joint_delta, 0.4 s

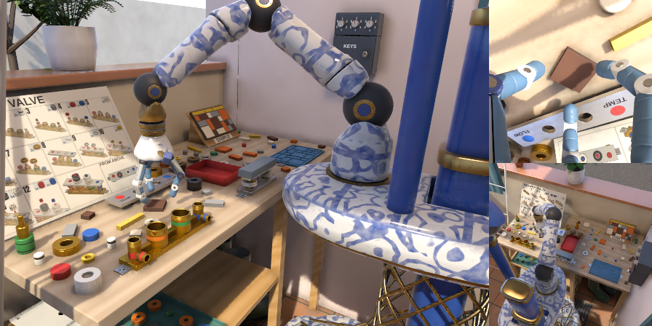R joints -5 48 40 94 -38 52 27, 485 266 822, 1 -1 -100, 84 54 0, 64, tips 0 -40 147, 35 20 147, -35 20 147. Torso joints 485. Base. Camera -123 893 1193, 47 -82 -32, -86 -50 3

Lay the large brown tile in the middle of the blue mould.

R495506495495498496506501i500500500m500500500 B500500500
